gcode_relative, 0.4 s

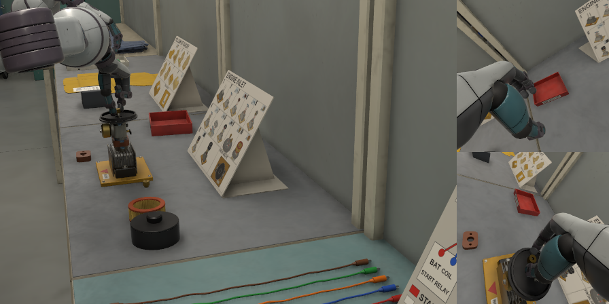R 593 -65 199, -1 1 -100, 68 74 0, 9, tips 20 37 152, 24 79 155, 9 54 84. L 608 360 314, 0 0 -100, -100 0 0, 70, tips 21 -13 153, 34 -103 155, 9 -103 154. Base. Camera 382 -1827 628, 28 91 -31, 95 -31 -3

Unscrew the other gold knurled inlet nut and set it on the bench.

T1 G91 G1 X-0.9 Y-0.1 Z12.0 A-0.2 B-0.1 C-29.6 S10.4
T1 M100 (thumb) 0.9 -0.7 0.9
T1 M100 (middle) 0.0 0.0 5.6
T2 G91 G1 X0.0 Y0.0 Z0.0 A0.0 B0.0 C0.0 S70.5
